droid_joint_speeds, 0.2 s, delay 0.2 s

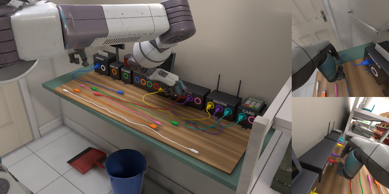R joints 98 25 -127 89 -124 97 -11, 728 -246 80, 30 -25 -92, -1 -97 25, 9, tips 24 37 133, 26 80 136, 9 54 89. L joints 102 47 -124 108 -124 93 -8, 631 354 111, 27 5 -96, 12 -99 -2, 13, tips 24 -35 133, 26 -82 135, 9 -54 93. Torso joints 557. Base. Camera -223 -839 730, 66 55 -51, 64 -77 0

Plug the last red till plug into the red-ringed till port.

[0.09, -0.01, -0.08, 0.43, -0.32, -0.16, -0.10, 0.93, 0.000, 0.000, 0.000, 0.000, 0.000, 0.000, 0.000, 0.000, 0.000, 0.00, 0.00, 0.00, 0.00, 0.00, 0.00, 0.00, 0.89, 0.000, 0.000, 0.000, 0.000, 0.000, 0.000, 0.000, 0.000, 0.000, 0.000, -0.002, 0.000, 0.00]
